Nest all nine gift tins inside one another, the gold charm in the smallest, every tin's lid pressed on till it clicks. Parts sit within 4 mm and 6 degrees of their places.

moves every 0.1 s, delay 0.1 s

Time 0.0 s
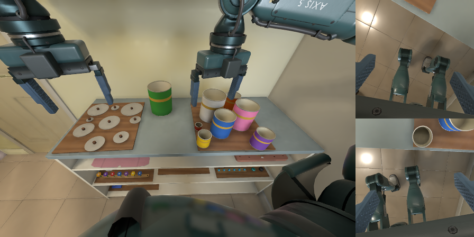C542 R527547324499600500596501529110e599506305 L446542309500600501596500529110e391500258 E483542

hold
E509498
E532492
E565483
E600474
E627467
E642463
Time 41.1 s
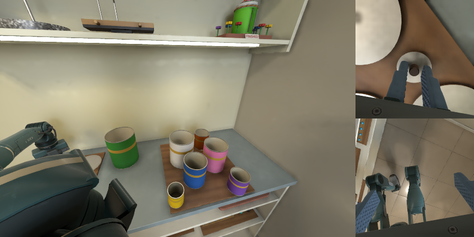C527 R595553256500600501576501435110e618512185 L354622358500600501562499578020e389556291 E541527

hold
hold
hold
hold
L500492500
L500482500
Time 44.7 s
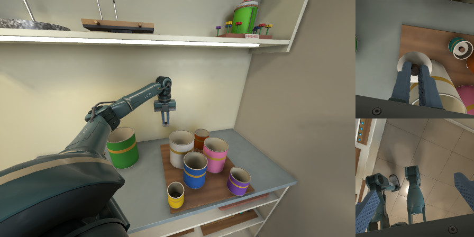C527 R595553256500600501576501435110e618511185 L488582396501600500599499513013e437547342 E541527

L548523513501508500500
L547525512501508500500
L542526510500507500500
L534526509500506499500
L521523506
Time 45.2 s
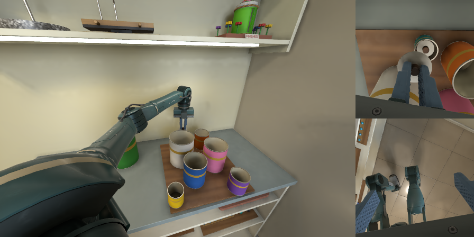C527 R595553256500600501576501435110e618511185 L512594402500600500600500500013e461550346 E541527

L509518503501501500500
L502509501
L500503500
hold
hold
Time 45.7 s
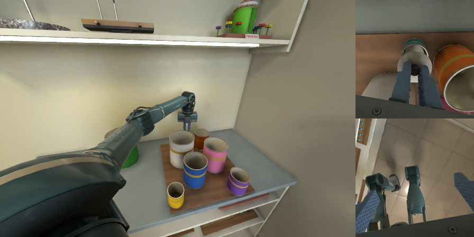C527 R595553256500600501576501435110e618511185 L516601403501600501600499498013e468552345 E541527

L500506500
L500514500
L500520500
L500520500
L500515499
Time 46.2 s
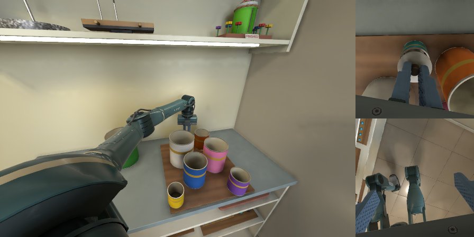C527 R595553256500600501576501435110e618511185 L516606403501600500600499498013e468554345 E541527

L500509500
L500505500
L500504500
hold
hold
L500506500
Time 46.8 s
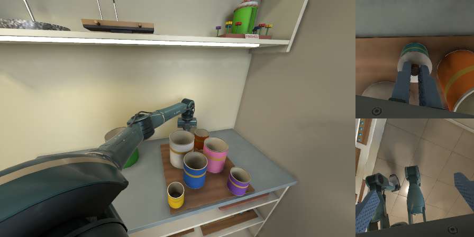C527 R595553256500600501576501435110e618511185 L516611403501600500600499498013e468556345 E541527

L500511500
L500515500499500501500
L500518500
L500518500
hold
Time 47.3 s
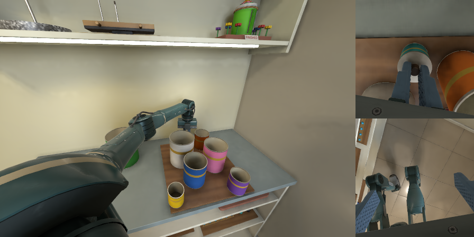C527 R595553256500600501576501435110e618511186 L516611404500600501600500498013e469557346 E541527

hold
L500509500499500500500
L499501500
L499494500500500499500
L497487499
L488479496500500500500
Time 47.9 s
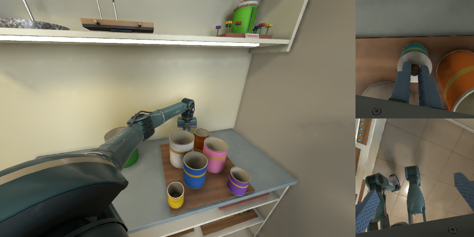C527 R595553256500600501576501435110e618511185 L516609403501600500600499498013e468556345 E541527

L478477492
L465476487500501500500
L458476482
L454478478499502500500
L455480474499502500500
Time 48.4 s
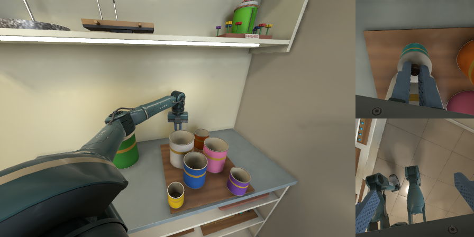C527 R595553256500600501576501435110e618511185 L501597397501600501600499497013e450553345 E541527

L458482468
L463483463499501500500
L471484457499502500500
L480486452
L491487448499502500500
